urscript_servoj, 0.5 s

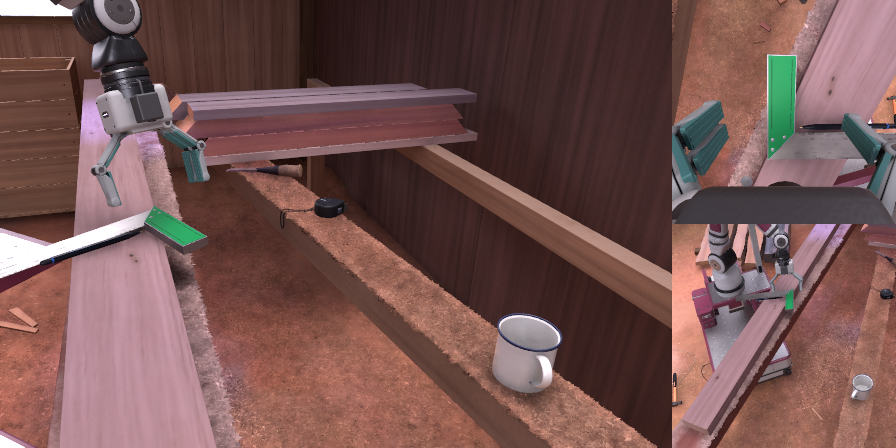R joints -40 6 11 132 -30 39 93, 594 244 240, 31 -8 -95, -33 -95 -2, 120. Torso joints 360. Camera 1121 -313 532, -37 83 -42, 91 42 3
servoj([-0.6985, 0.1038, 0.1964, 2.2983, -0.5217, 0.6729, 1.6294])
rq_move(0)
set_torso([0.360])

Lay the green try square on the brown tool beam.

servoj([-0.7122, 0.1146, 0.1977, 2.3186, -0.5541, 0.6265, 1.6870])
